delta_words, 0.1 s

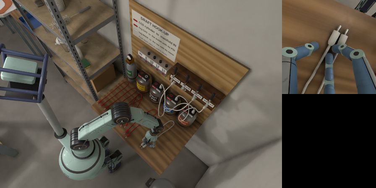R 54 1425 358, -24 94 -24, -58 6 81, 24, tips 0 -34 147, 15 7 147, -9 5 147. Base. Camera 1444, 0 87 49, 100 0 0

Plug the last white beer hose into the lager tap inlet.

R right 4 down 2 near 5 open 1t500500500i501500500m500500500 B500500500
